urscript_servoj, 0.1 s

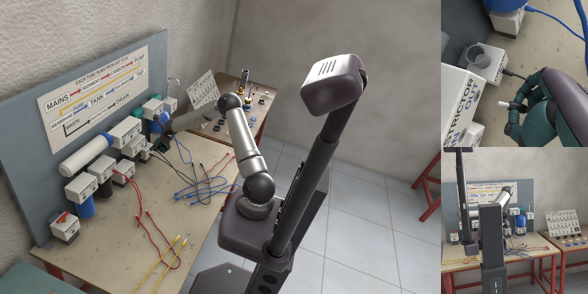R joints 45 62 29 77 -51 26 114, 662 -263 163, 50 44 -75, 0 -86 -51, 0, tips 18 37 105, 18 59 106, 7 44 63, -10 42 56, -22 41 51. Torso joints 778. Base. Camera 44 754 1161, 19 -76 -62, -93 -35 14
servoj([0.7866, 1.0848, 0.5068, 1.3432, -0.8879, 0.4468, 1.9883])
rq_move(255)
set_thumb([0.018, 0.037, 0.105])
set_index([0.018, 0.059, 0.106])
set_middle([0.007, 0.044, 0.063])
set_ring([-0.010, 0.042, 0.056])
set_little([-0.022, 0.041, 0.051])
set_torso([0.778])
set_base([0.000, 0.000, 0.0000])

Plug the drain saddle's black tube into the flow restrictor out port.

servoj([0.7728, 1.0951, 0.4961, 1.3307, -0.8922, 0.4399, 1.9978])
set_thumb([0.023, 0.067, 0.081])
set_index([0.026, 0.029, 0.084])
set_little([-0.021, 0.041, 0.051])
